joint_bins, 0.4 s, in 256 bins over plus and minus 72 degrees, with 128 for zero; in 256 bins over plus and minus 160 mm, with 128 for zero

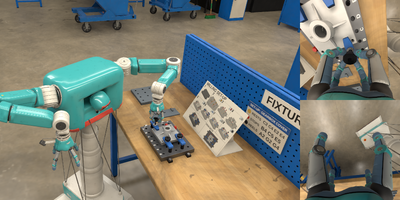R joints 124 101 -124 139 -79 73 133, 289 -360 166, -1 0 -100, -17 98 0, 126, tips 0 -73 123, 72 0 123, 0 72 123, -72 0 123. L joints 76 65 -70 126 -89 86 -16, 367 223 123, 0 0 -100, -4 -100 0, 28, tips 0 21 123, 21 0 123, 0 -20 122, -20 0 123. Torso joints 448. Base. Camera 1128 -865 1079, -51 68 -53, 77 63 6

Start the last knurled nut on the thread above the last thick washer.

128 128 128 128 128 128 128 255 128 128 128 128 128 128 128 128 128 128 128 128 125 128 127 129 124 126 128 26 128 128 128 128 128 128 128 128 128 128 128 128 128 128 128 128
